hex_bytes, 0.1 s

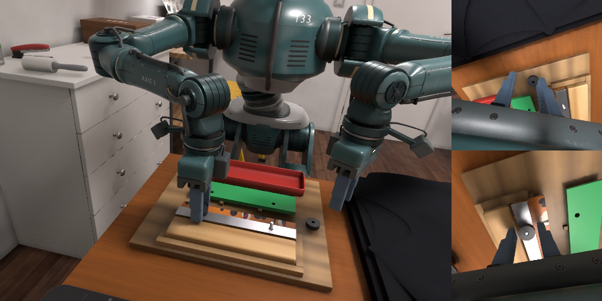R -18 346 433, 1 100 0, 23 0 97, 35. L 237 310 440, -1 100 0, -66 0 -75, 35. Base. Camera 400, 4 46 89, 100 -8 0

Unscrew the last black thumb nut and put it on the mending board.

800800800800800800DB78047FE7FF7FD7FF83EAFA800800800
